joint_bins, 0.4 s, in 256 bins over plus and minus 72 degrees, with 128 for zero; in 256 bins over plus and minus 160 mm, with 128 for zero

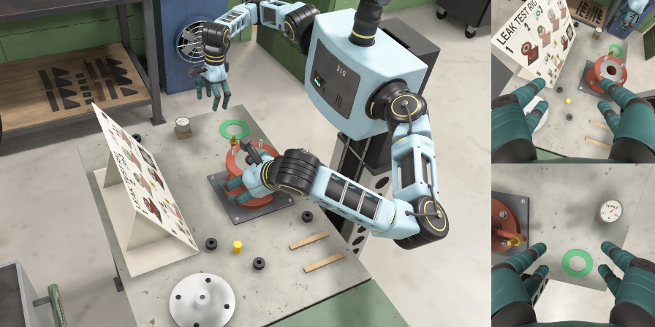R joints -17 73 15 138 -102 90 -58, 343 -291 167, 10 14 -99, 18 -98 -11, 71, tips 19 -43 128, 19 45 130, -19 45 130, -19 -45 130. L joints 61 59 -35 98 -68 90 -120, 484 208 350, 9 -69 -72, -94 -31 18, 72, tips 19 43 131, 19 -45 131, -19 -45 131, -19 45 131. Torso joints 789. Base. Camera 817 791 1073, -35 -61 -71, -90 44 6

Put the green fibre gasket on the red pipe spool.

136 129 105 128 116 125 170 90 128 138 122 128 114 120 128 114 120 128 142 121 133 130 119 140 105 127 164 111 128 119 127 128 139 127 128 139 127 128 117 127 128 128 128 128
